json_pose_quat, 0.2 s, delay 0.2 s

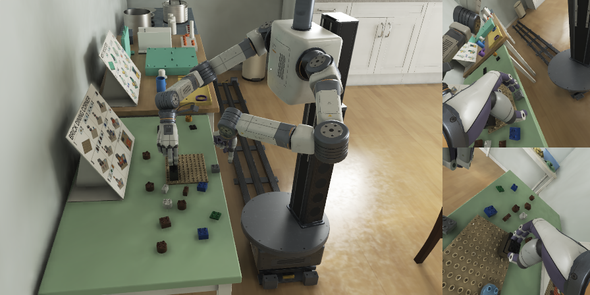R 586 119 74, 0 0 -100, 21 98 0, 26, tips 15 25 124, 23 66 125, 6 66 125, -10 42 56, -22 42 51. L 395 201 113, 0 0 -100, 17 99 0, 53, tips 15 -13 124, 23 -81 125, 6 -81 125, -10 -40 66, -21 -39 59. Base. Camera 807 1355 918, -27 -80 -53, -95 30 3
{"right": {"position": [0.586, 0.119, 0.074], "rotation": [0.001, -0.104, -0.995, 0.000], "gripper": 0.026, "thumb": [0.015, 0.025, 0.124], "index": [0.023, 0.066, 0.125], "middle": [0.006, 0.066, 0.125], "ring": [-0.010, 0.042, 0.056], "little": [-0.022, 0.042, 0.051]}, "left": {"position": [0.395, 0.201, 0.113], "rotation": [0.000, -0.083, -0.997, -0.001], "gripper": 0.053, "thumb": [0.015, -0.013, 0.124], "index": [0.023, -0.081, 0.125], "middle": [0.006, -0.081, 0.125], "ring": [-0.010, -0.040, 0.066], "little": [-0.021, -0.039, 0.059]}, "base": [0.000, 0.000, 0.000]}

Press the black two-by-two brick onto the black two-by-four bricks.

{"right": {"position": [0.586, 0.119, 0.064], "gripper": 0.011, "thumb": [0.018, 0.050, 0.116], "index": [0.022, 0.053, 0.121], "middle": [0.006, 0.056, 0.121], "ring": [-0.011, 0.042, 0.056], "little": [-0.021, 0.042, 0.051]}, "left": {"position": [0.409, 0.168, 0.102], "ring": [-0.010, -0.040, 0.065]}}
